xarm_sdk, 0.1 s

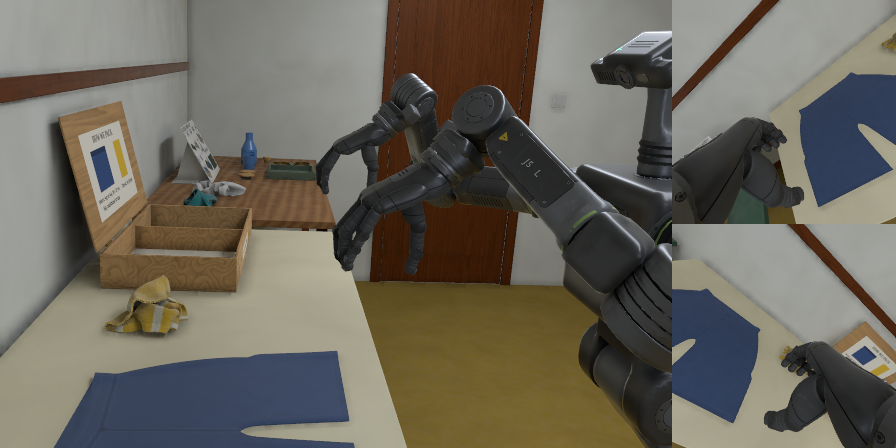R 483 -243 1193, 9 -1 -100, 100 0 9, 70, tips 15 4 124, 21 89 125, 4 89 126, -13 90 122, -28 92 108. L 483 226 1192, 8 0 -100, -100 0 -8, 70, tips 15 -4 124, 21 -89 126, 4 -89 125, -13 -90 121, -28 -91 108. Base. Camera 613 1063 1447, -8 -97 -24, -100 7 5
right.set_servo_cartesian([483.1, -243.5, 1193.2, 174.9, 0.4, 90.2])
right.set_gripper_position(617)
right.move_thumb(14.8, 4.2, 124.4)
right.move_index(21.0, 88.8, 125.1)
right.move_middle(4.1, 89.1, 125.6)
right.move_ring(-12.7, 89.5, 121.8)
right.move_little(-27.7, 91.7, 108.4)
left.set_servo_cartesian([482.7, 225.6, 1191.9, -175.3, 0.0, -89.7])
left.set_gripper_position(619)
left.move_thumb(15.1, -4.2, 124.3)
left.move_index(20.6, -89.0, 125.8)
left.move_middle(3.9, -89.3, 125.5)
left.move_ring(-12.6, -89.7, 121.5)
left.move_little(-27.5, -91.4, 108.4)
base.move(0.0, 0.0, 0.0)

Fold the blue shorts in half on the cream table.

right.set_servo_cartesian([482.5, -244.6, 1193.1, 175.0, 0.2, 90.2])
right.set_gripper_position(614)
right.move_thumb(14.9, 4.3, 124.4)
right.move_index(21.0, 89.0, 125.1)
right.move_middle(4.2, 89.3, 125.6)
right.move_ring(-12.6, 89.7, 121.7)
right.move_little(-27.6, 91.5, 108.4)
left.set_servo_cartesian([482.2, 224.4, 1192.3, -175.3, 0.1, -89.7])
left.set_gripper_position(615)
left.move_thumb(15.2, -4.7, 124.2)
left.move_index(20.6, -89.2, 125.8)
left.move_middle(4.0, -89.0, 125.5)
left.move_little(-27.5, -91.6, 108.9)
base.move(-3.9, 8.8, 0.0)
